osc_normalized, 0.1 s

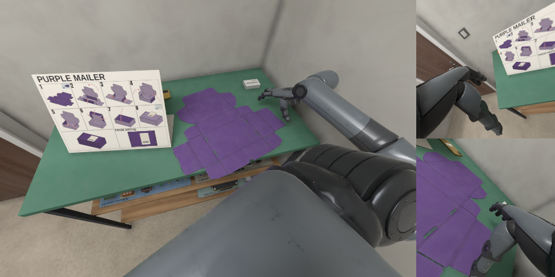R 353 -574 62, -2 1 -100, 100 -9 -2, 96, tips 17 -36 107, 32 130 106, 6 131 107, -20 131 104. L 451 339 315, 0 0 -100, -100 0 0, 96, tips 17 13 122, 29 -106 123, 6 -107 125, -18 -107 121. Base. Head -35 55. Camera 109 -41 558, 47 -33 -82, -57 -82 0

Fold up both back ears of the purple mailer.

[0.000, 0.000, 0.000, 0.000, 0.000, 0.000, -1.00, 0.000, 0.000, 0.000, 0.000, 0.000, 0.000, 0.000, 0.000, 0.000, 0.000, 0.000, 0.000, 0.002, 0.039, -0.043, -0.011, 0.008, -0.001, -1.00, 0.000, 0.000, 0.000, 0.000, 0.000, 0.000, 0.000, 0.000, 0.000, 0.000, 0.000, 0.000, 0.000, 0.000, 0.000, 0.000, 0.000]
